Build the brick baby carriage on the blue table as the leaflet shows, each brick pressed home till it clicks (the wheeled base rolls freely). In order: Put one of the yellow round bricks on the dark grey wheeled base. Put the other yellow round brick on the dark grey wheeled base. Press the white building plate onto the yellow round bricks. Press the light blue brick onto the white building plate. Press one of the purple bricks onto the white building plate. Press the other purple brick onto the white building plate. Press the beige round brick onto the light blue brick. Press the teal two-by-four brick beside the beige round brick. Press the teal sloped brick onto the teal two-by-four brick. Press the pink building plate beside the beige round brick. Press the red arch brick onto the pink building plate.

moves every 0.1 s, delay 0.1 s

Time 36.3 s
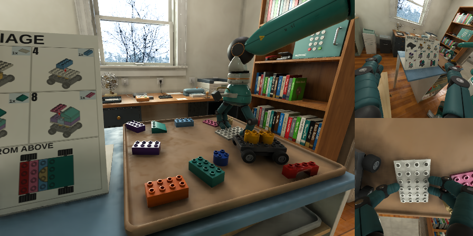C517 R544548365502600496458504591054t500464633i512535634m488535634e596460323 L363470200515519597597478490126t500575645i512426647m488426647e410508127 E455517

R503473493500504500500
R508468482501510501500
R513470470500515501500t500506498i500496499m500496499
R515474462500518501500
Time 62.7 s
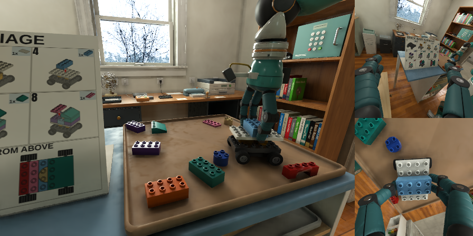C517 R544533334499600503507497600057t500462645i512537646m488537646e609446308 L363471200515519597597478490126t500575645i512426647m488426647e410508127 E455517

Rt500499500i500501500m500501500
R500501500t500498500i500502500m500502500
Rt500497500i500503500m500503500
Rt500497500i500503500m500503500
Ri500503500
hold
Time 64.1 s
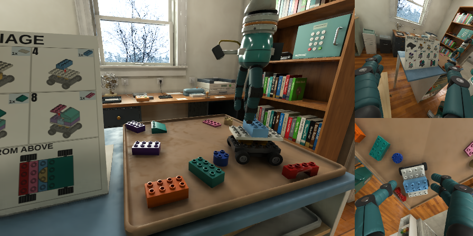C517 R536522335500600502525498597072t500455645i512544647m488544646e607446310 L363470200515519597597478490126t500575645i512426647m488426647e410508127 E455517

R472503501499519500500
R472505501500519500500e477513521
R472507502500520500500
R472507501499519500500
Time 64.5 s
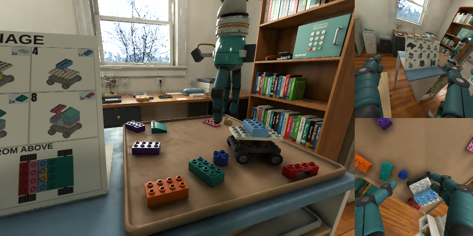C517 R524523335500600502552498586072t500455645i512544647m488544646e598453320 L363470200515519597597478490126t500575645i512426647m488426647e410508127 E455517

R473509501499519500500
R473508501500519501500
R473508501500519501500
R473508501500519500500
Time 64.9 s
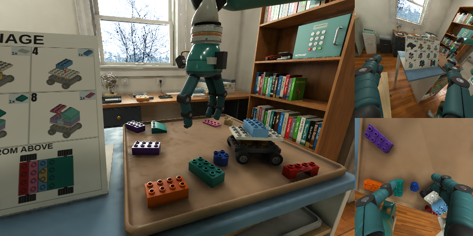C517 R514526336500600501571499570072t500455645i512544647m488544646e587459327 L363470200515519597597478490126t500575645i512426647m488426647e410508127 E455517

R473509501499519500500
R473509501499519501500
R473508501500519501500
R473507501500519500500e474507507
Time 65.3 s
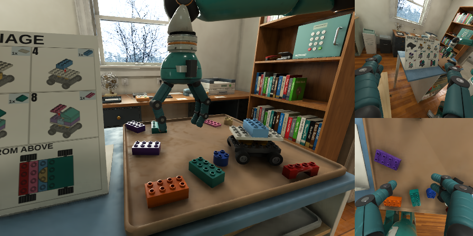C517 R501531336500600500590500544072t500455645i512544647m488544646e576464332 L363470200515519597597478490126t500575645i512426647m488426647e410508127 E455517

R473508502500519500500e473506506
R473508501500520500500
R473508501500519501500
R475508501500518501500
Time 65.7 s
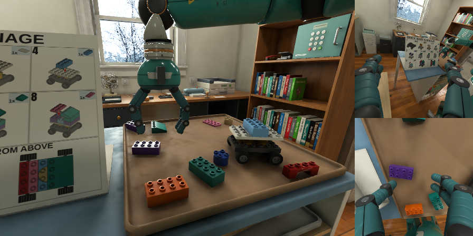C517 R489534337501600500599499516072t500455645i512544647m488544646e565467335 L363470200515519597597478490126t500575645i512426647m488426647e410508127 E455517

R478507501500516501500
R486504501500510500500
R495501500
hold
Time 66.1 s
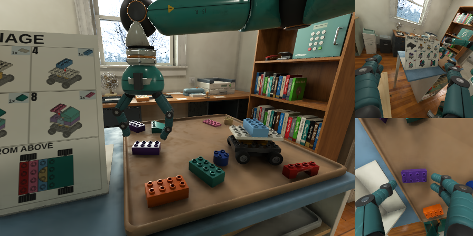C517 R482536337500600500600500497072t500455645i512544647m488544646e556470335 L363470200515519597597478490126t500575645i512426647m488426647e410508127 E455517

hold
R500509503500499501500
R500518505
R500521503499499500500
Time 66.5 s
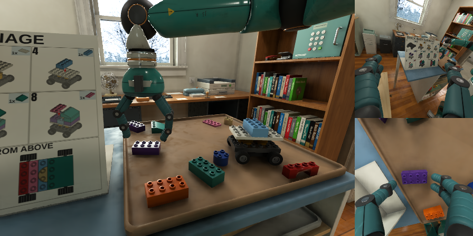C517 R482539338500600500600500498072t500455645i512544647m488544646e556471336 L363470200515519597597478490126t500575645i512426647m488426647e410508127 E455517

R500517501
R500510500
hold
hold
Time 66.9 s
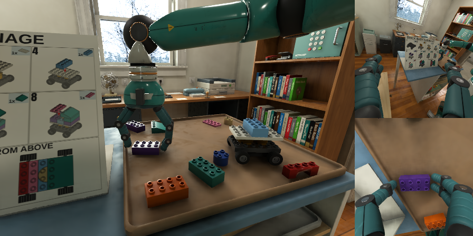C517 R481544338499600499600501499071t500455645i512544647m488544646e556474336 L363470200515519597597478490126t500575645i512426647m488426647e410508127 E455517

Rt500505500i500496500m500496500
Ri500495500m500495500
Rt500506500i500495500m500495500
Ri500495500m500495500
Rt500505500i500495500m500495500
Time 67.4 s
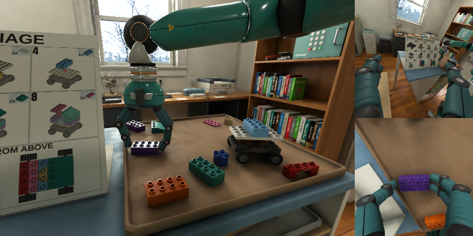C517 R481544338499600499600501499065t500457645i512540647m488540646e556474336 L363470200515519597597478490126t500575645i512426647m488426647e410508127 E455517

Rt500500501i500495500m500495500
Rt500504500i500498500m500498500
Rt500511499i500494499m500494499
Rt500518497i500490498m500490498
Rt500517497i500489498m500489498
